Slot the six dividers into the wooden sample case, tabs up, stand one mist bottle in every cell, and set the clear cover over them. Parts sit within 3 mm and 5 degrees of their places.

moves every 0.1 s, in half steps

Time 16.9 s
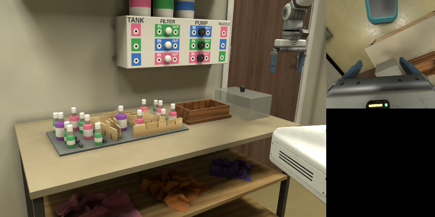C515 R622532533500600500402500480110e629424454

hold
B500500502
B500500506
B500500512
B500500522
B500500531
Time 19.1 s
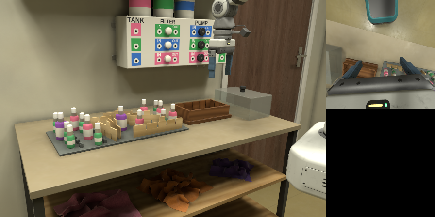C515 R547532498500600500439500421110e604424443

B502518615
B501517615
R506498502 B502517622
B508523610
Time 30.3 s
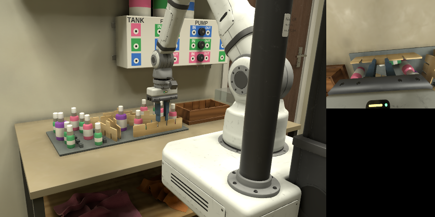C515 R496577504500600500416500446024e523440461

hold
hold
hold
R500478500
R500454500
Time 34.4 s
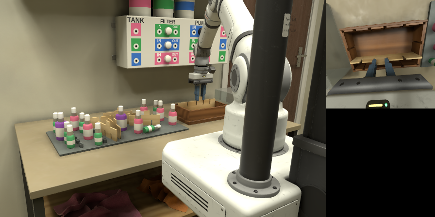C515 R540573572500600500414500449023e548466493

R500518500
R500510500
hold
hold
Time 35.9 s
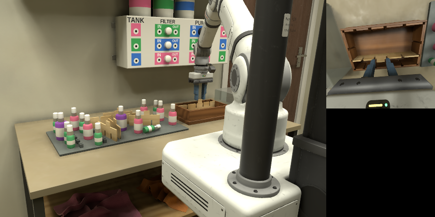C515 R540570572500600500414500449031e548465493

R471434484
R444444470
R423460457500502500500
R408480450
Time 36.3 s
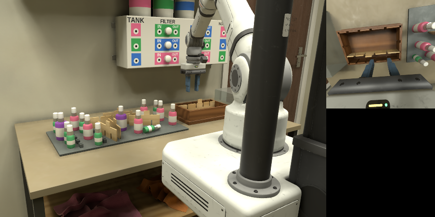C515 R528560565500600501413500450038e543457486

R404494448500502500500
R404504448500502500500
R402504446500502500500
R402504446500504500500
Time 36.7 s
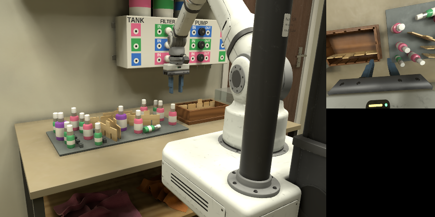C515 R511560556500600501413500451038e534452480

R402504446
R404506446
R404506448498502500500
R404506446498504500500
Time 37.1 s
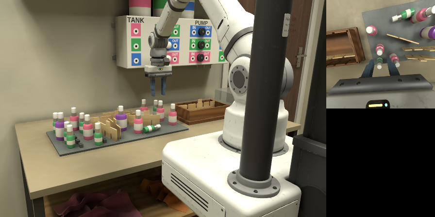C515 R489562544501600500412501453038e524451475

R402506446500504502500
R402506446500504502500
R404504448
R404506448500502500500
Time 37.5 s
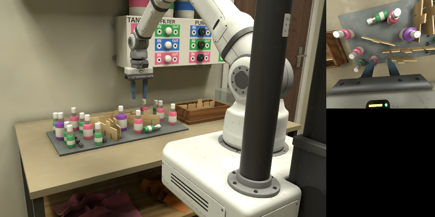C515 R469563533500600500411500455038e514451470

R404510448500502500500
R412520450
R423528459
R448530471
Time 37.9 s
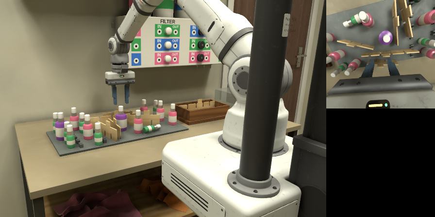C515 R452567523501600500410501456038e504455467

R469528484
R487516493
hold
hold
hold
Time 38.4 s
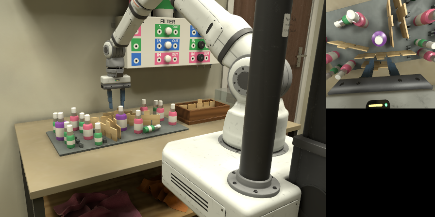C515 R449570522500600500410500456038e501457467

hold
R500500500500502500500
hold
hold
R502516498
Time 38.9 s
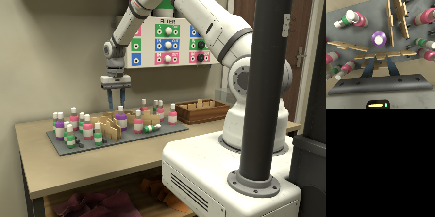C515 R449570522500600500410500457038e501457467

R502532498
R500538498
R498530500
R500518498
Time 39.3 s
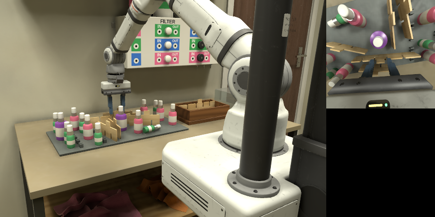C515 R449577521500600500410500457038e499461468

hold
hold
R500498500500500500462
hold
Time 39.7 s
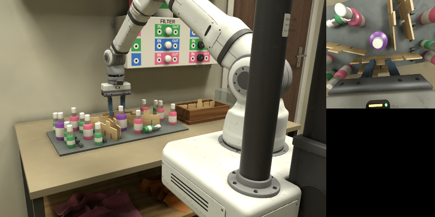C515 R449578521500600500410500457038e499461468

hold
hold
hold
hold
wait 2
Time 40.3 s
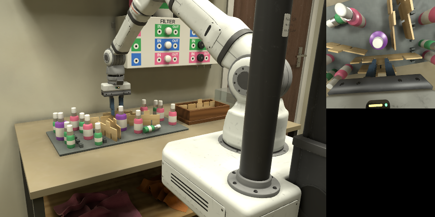C515 R449578521500600500410500457023e499461468

R500476500
R500450500
R502420500
R508408503
